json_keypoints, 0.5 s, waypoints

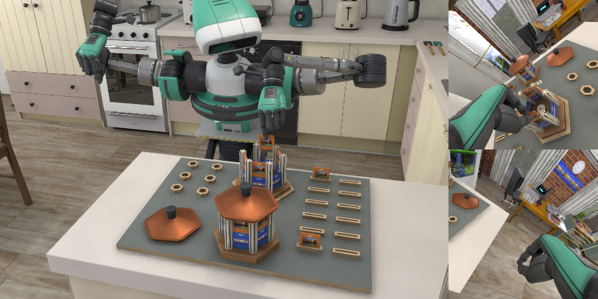R 399 -325 287, 0 0 -100, 99 -12 0, 0, tips 13 41 123, 19 51 125, 6 44 68, -10 41 60, -21 40 55. L 437 211 166, 8 5 -100, -99 -11 -9, 0, tips 15 -38 125, 17 -51 125, 6 -45 66, -10 -42 58, -22 -41 53. Base. Camera 1543 412 718, -85 -25 -47, -27 96 -3
{"right": {"points": [399.0, -325.3, 406.9, 389.0, -324.2, 286.9, 408.8, -326.6, 286.9], "thumb": [12.7, 40.8, 123.5], "index": [19.1, 50.7, 125.4], "middle": [6.2, 43.8, 68.4], "ring": [-9.6, 40.8, 60.4], "little": [-21.3, 40.2, 54.7]}, "left": {"points": [427.1, 204.9, 285.8, 426.9, 210.2, 165.5, 446.7, 212.3, 167.2], "thumb": [15.1, -38.2, 124.7], "index": [16.6, -51.2, 125.5], "middle": [6.4, -44.5, 65.5], "ring": [-9.7, -42.2, 58.3], "little": [-21.8, -40.7, 52.9]}, "base": [0.0, 0.0, 0.000]}

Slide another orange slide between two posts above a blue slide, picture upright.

{"right": {"points": [399.0, -325.0, 407.0, 388.9, -324.0, 287.0, 408.8, -326.4, 287.0], "thumb": [13.9, 43.5, 122.7], "index": [19.1, 48.3, 124.5], "middle": [6.1, 43.8, 68.1], "ring": [-9.8, 41.0, 60.3], "little": [-21.1, 40.2, 54.6]}, "left": {"points": [427.2, 206.1, 268.0, 426.9, 211.5, 147.8, 446.7, 213.6, 149.5], "thumb": [15.9, -47.4, 122.0], "index": [17.6, -44.8, 123.8], "middle": [6.4, -44.6, 65.6], "ring": [-9.8, -42.4, 58.3], "little": [-21.4, -40.5, 52.9]}, "base": [0.2, 0.2, 0.000]}
